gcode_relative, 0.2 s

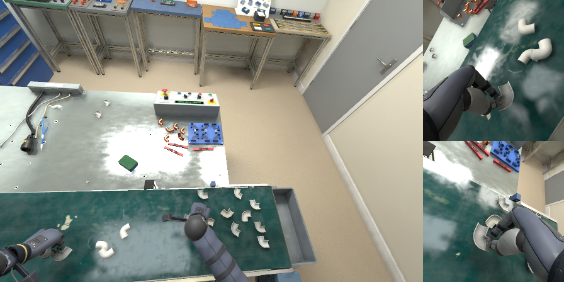R 628 -241 194, -23 4 -97, 94 -25 -23, 0, tips 15 38 125, 17 51 126, 6 43 69, -10 41 61, -21 40 55. L 540 250 194, -20 11 -97, -89 40 23, 0, tips 15 -38 125, 17 -50 125, 7 -44 68, -10 -41 61, -21 -40 55. Base. Camera 492 -205 1011, 55 -13 -83, -4 -99 13

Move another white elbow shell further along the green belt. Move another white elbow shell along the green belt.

T1 G91 G1 X29.2 Y-47.4 Z-2.1 A-0.4 B0.0 C-7.2 S0.1
T2 G91 G1 X8.5 Y-57.1 Z0.1 A0.2 B0.0 C-8.1 S0.0
